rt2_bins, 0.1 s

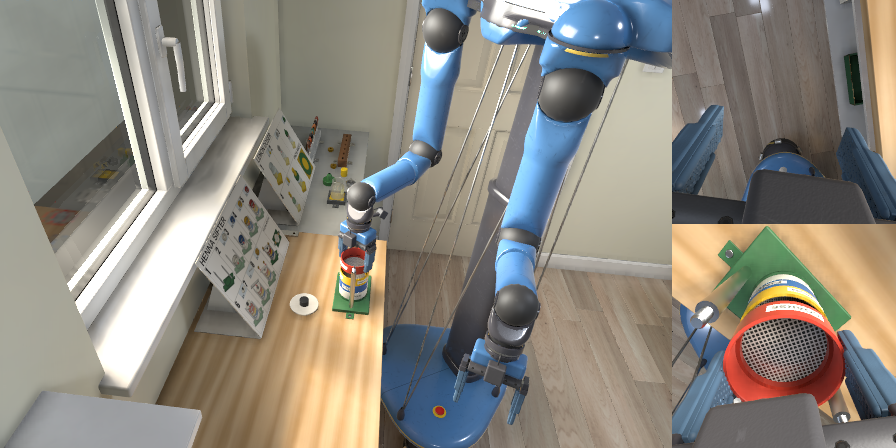R 358 -76 144, 0 0 -100, 43 -90 0, 84. L 352 491 240, 22 22 -95, 65 -76 -3, 94. Base. Camera 855 846 1076, -33 -72 -61, -92 39 4

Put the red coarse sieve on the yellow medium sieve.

0 128 128 124 128 128 128 60 128 128 128 128 128 128 0 128 128 128
